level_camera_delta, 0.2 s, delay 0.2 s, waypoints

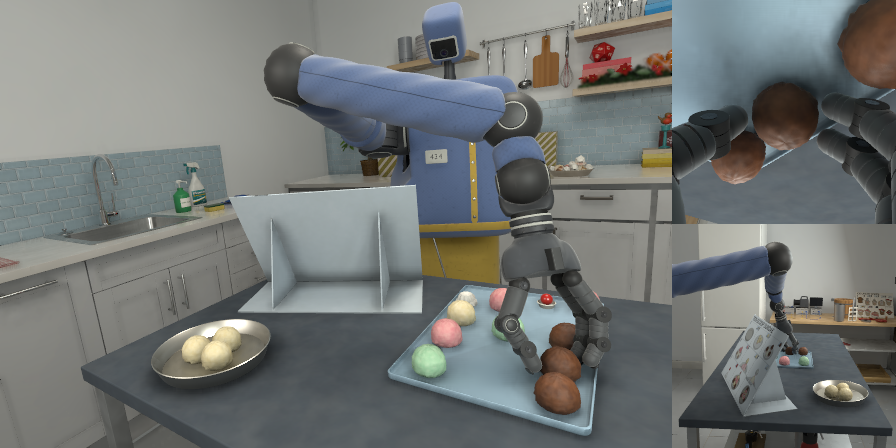R 293 335 533, 4 94 -35, 100 -1 10, 55, tips 0 -39 176, 15 38 178, -15 38 178. Camera 371, -2 20 98, 100 9 0

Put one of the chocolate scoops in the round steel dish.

R500502499500500500482t500507500i500493500m500493500
